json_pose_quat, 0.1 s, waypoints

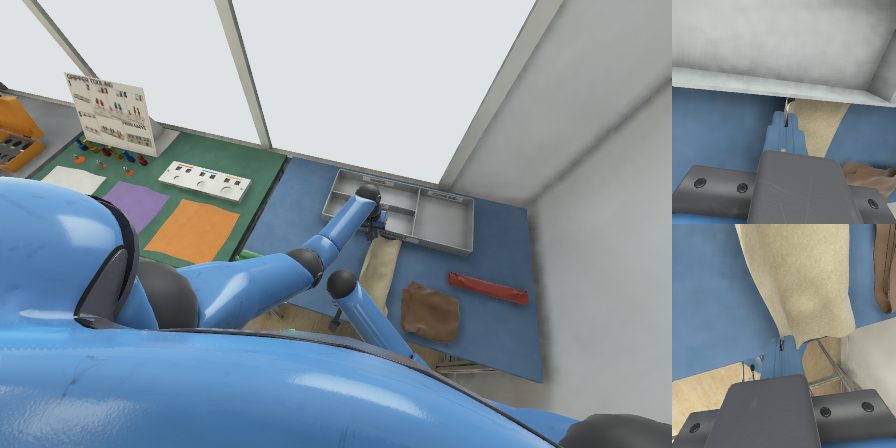R 289 14 60, 2 -22 -98, 0 -98 22, 2. L 576 14 60, 3 -22 -98, 0 -98 22, 3. Base. Camera 95 20 897, 49 15 -86, 29 -96 0
{"right": {"position": [0.289, 0.014, 0.060], "rotation": [0.110, 0.994, 0.001, 0.010], "gripper": 0.002}, "left": {"position": [0.576, 0.014, 0.060], "rotation": [0.111, 0.994, 0.004, 0.015], "gripper": 0.003}, "base": [0.000, 0.000, 0.000]}

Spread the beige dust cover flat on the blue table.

{"right": {"position": [0.289, 0.034, 0.040], "rotation": [0.111, 0.994, 0.000, 0.010], "gripper": 0.000}, "left": {"position": [0.576, 0.035, 0.039], "rotation": [0.116, 0.993, 0.005, 0.012], "gripper": 0.000}}
